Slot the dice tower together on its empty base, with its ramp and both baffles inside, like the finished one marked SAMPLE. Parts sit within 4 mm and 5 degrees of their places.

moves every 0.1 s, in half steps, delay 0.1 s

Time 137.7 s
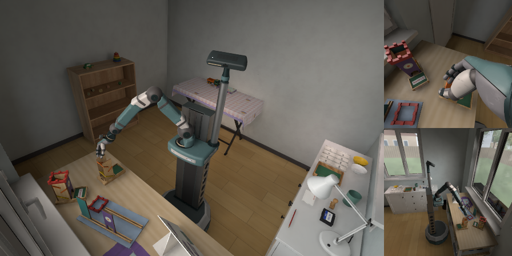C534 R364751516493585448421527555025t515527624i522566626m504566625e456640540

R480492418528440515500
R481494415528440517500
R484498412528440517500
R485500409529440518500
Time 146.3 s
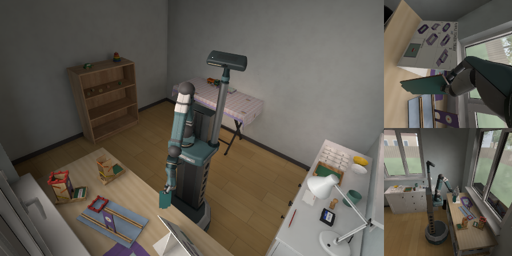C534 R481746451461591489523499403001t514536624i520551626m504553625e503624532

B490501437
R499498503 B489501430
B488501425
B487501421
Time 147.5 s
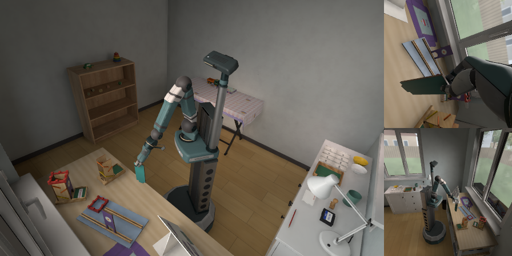C534 R434746503462591515461499408001t514536624i520551626m504553625e500624555

B493501457
R499500498 B495501468
B497500479
B499500491
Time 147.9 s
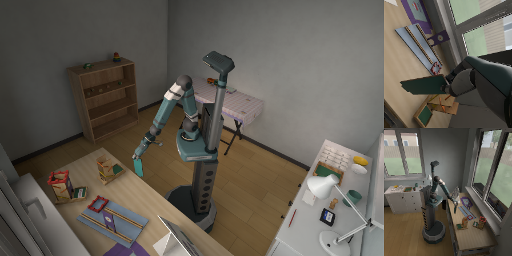C534 R429746514464591519451499413001t514536624i520551626m504553625e501624558

R500500500 B500500493
B502500487
B504500474
B506500462
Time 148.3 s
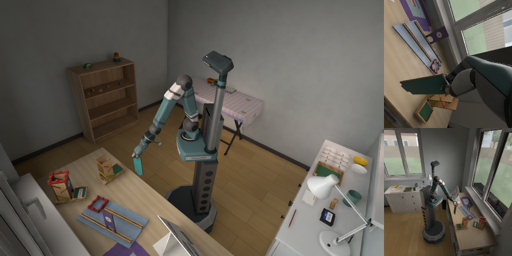C534 R427746518465591520448499415001t514536624i520551626m504553625e500624560

R498500501 B507500452
B509500443
B510500434
R499500503 B511500427
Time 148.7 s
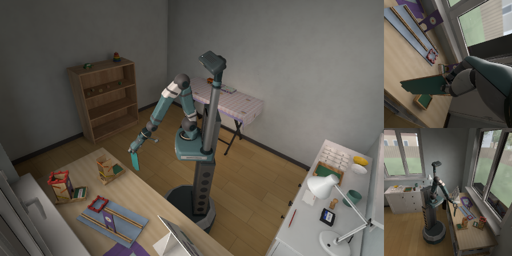C534 R419746530467591524438499421001t514536624i520551626m504553625e496624563

B511500422
B512499419
B513499415
B513499415
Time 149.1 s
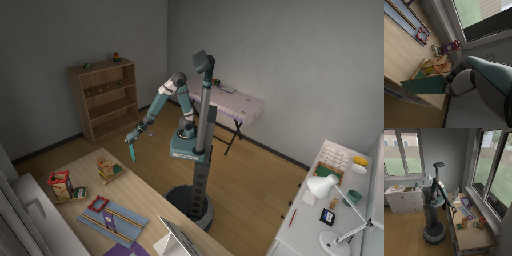C534 R407746559474591531421499439001t514536624i520551626m504553625e490624573

B512499417
B512499420
Rt503517495m500497499 B512499424
B511500429
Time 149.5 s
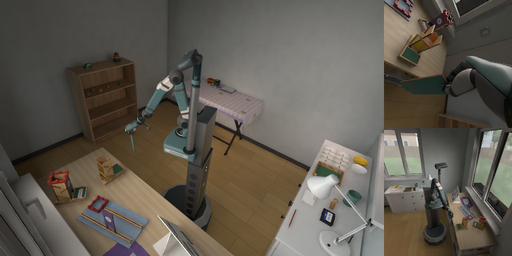C534 R403746588482591536409499459001t514536624i520551626m504553625e486624582

B509500437
B508500446
R502498499 B507500456
B506500467
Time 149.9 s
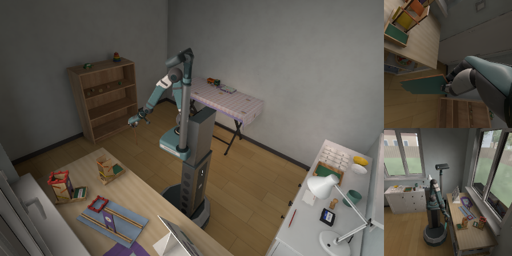C534 R404746610489591539403499475001t515537625i520552626m503553626e485624589

B504500478
R501498497 B502500490
hold
R499500498
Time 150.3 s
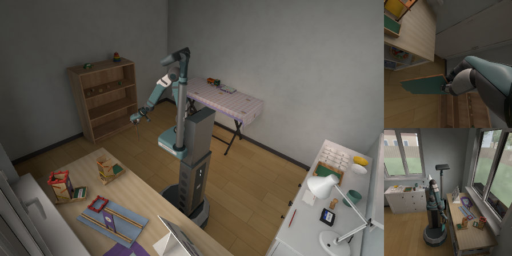C534 R405746617491591539402499481001t515537625i520552626m503553626e485624591

hold
hold
hold
R485500484499496498500
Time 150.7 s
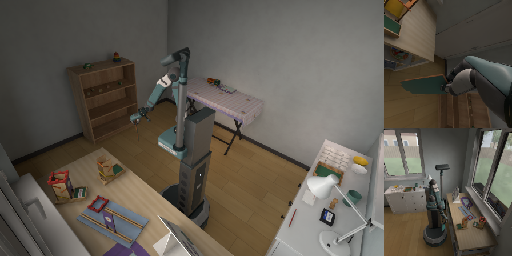C534 R405746616491591539402499481001t515537625i520552626m503553626e485624591

R466500469499490498500
R440500447497484497500
R420498431497482499500
R406500417496480501500
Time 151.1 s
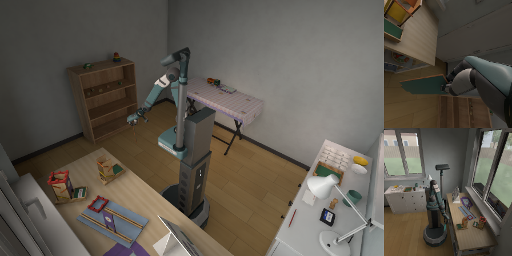C534 R396746609489592537404500473001t515537625i520552626m503553626e478625590

R401502410496480506500
R401502404495482509500
R403502403494484511500
R406504400494484511500
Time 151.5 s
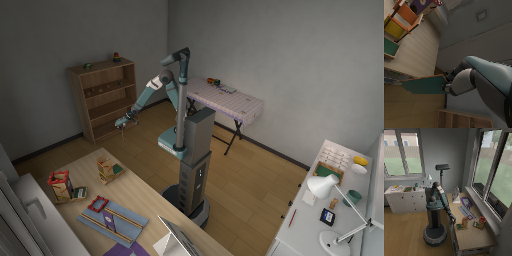C534 R376746591481593533408496460001t515537625i520552626m503553626e465630586

R409506398494484513500t502516494m501495498
R414508394493486514500
R419510390493486514500
R426512385493484514500
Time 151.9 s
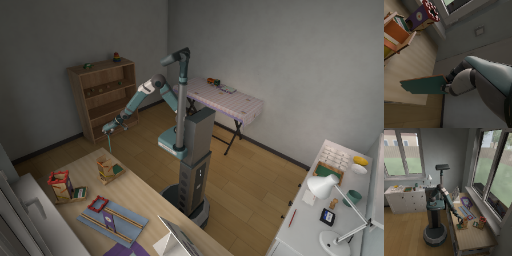C534 R359747574472592528413488452001t514537625i520552626m504553626e456636581

R433514382494484511500
R445516375495482509500
R459518372498480505500
R483522367503476501500
